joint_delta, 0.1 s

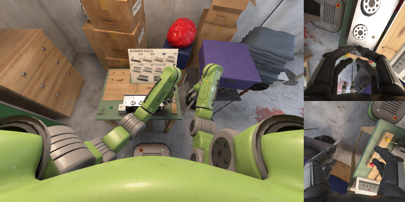R joints 17 -9 61 59 123 144 -5, 488 -327 142, 0 0 -100, -35 94 0, 98, tips 18 -57 147, 18 56 147, -18 56 147, -18 -57 147. L joints -39 2 56 56 117 151 -7, 438 -97 173, 0 0 -100, 96 28 0, 6, tips 18 11 146, 18 -11 146, -18 -11 146, -18 11 146. Torso joints 779. Base. Head 0 62. Camera 98 -2 801, 47 0 -88, 0 -100 0

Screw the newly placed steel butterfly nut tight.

R500500500500500500500501t500500500i500500500m500500500r500500500 L499517440547487515673501t500500500i500500500m500500500r500500500 B500500500
